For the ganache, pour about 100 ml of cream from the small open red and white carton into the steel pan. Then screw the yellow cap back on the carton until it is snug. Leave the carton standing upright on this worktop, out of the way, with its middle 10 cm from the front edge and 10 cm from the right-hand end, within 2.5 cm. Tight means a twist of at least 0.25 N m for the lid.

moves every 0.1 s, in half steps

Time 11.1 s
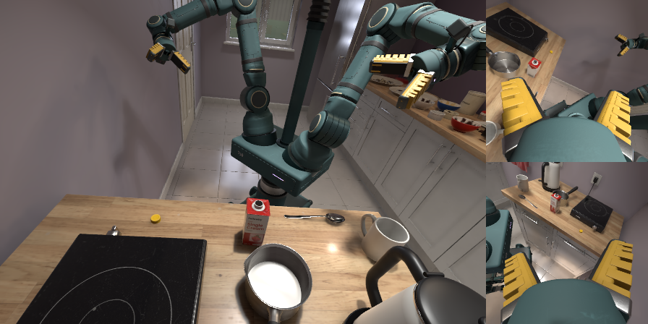C535 R440545448540545420426464443087e496494511 L577524371411545500483467593087e614498456

hold
hold
R500500500
Re502498492
hold
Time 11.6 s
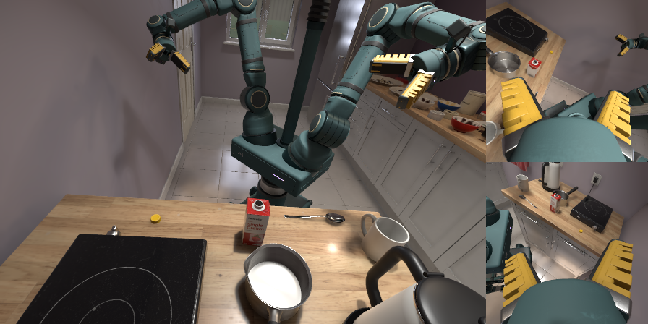C535 R440544448540545420426464443087e497494511 L577524371411545500483467593087e614498456

Re502496488
hold
hold
R501500498e504498488
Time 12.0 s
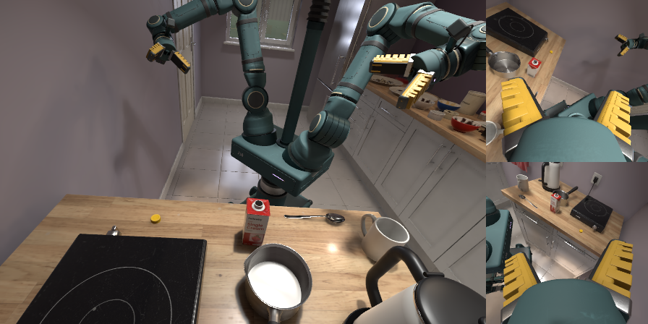C535 R440544448540545420426464443087e497493509 L577524371411545500483467593087e614498456

R506504492501502498500e506496488
R515510483503504499500
R532514465504508497500
R544520451506512497500
